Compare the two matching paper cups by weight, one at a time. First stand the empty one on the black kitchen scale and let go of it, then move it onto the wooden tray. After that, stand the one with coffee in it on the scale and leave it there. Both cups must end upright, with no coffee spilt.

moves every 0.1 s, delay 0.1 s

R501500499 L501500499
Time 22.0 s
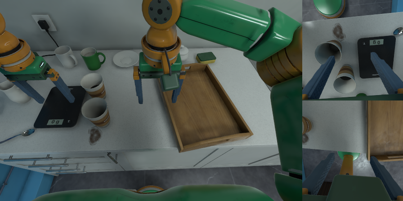C555 R505581307500600500600500504080e551532290 L429587312500600501400500496080e414527262

R504500499 L497501497501493499500
R509499498 L491502493503482497500
R515498497 L487505490504469494500
R522498497 L484509487504458490500
R530497497 L486513486504453487500
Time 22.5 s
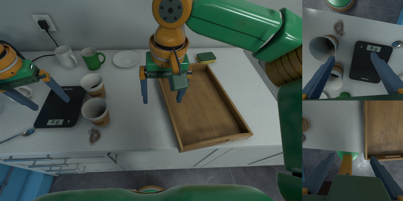C555 R509580307500600500600500504080e555532289 L424589309506600506408508462080e410529256

R537497498 L492515487503452485500
R541496498e531498487 L500515489502453483500
R545496498e532496483 L506516491501454481500
R546496497e531500482 L513515494499455478500
R545496497e528502482 L518513498498457475500
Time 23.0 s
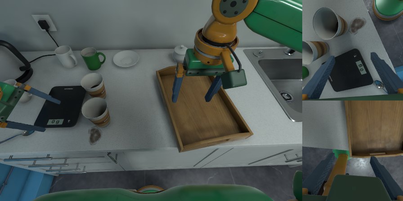C555 R530578307499600500600501504080e572533284 L422598304526593526477532408080e400549240

R544496498e525500480 L524510502497458472500e505538481
R542496498e521501481 L529506504497459470500
R538497498e517504484 L529502506496465471500
R533497498 L528498507496473473500
R525497498 L523496506497480478500
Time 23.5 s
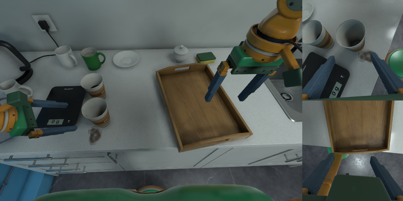C555 R551576306499600500600501504080e585534274 L435602307545576548558515420080e403570230

R516498499 L516496504498486484500
R509499499 L509497502499492491500
L503499500500497496500
R501500499 L500500499
hold
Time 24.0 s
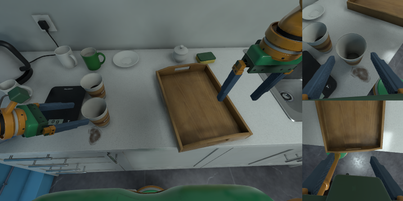C555 R557576306499600500600501504080e588536270 L441600309551567555574500432080e406575227

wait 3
R501500498 L501500498
hold
hold
L500501498
L500509499
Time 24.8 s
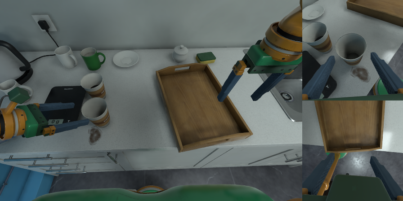C555 R557576306500600500600500504080e588536270 L441600309551567555573500432080e406575227

L501519501
L503530504
L506539508
R500500499 L511541513
L516538516
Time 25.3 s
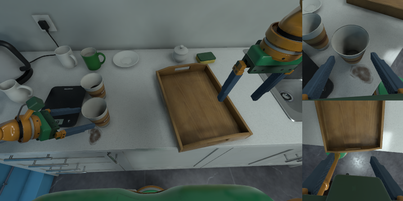C555 R557576306500600500600500504080e588536270 L442613311551567554573500432080e408579227

L516530516
L514522514
L510514510
L507509506
hold
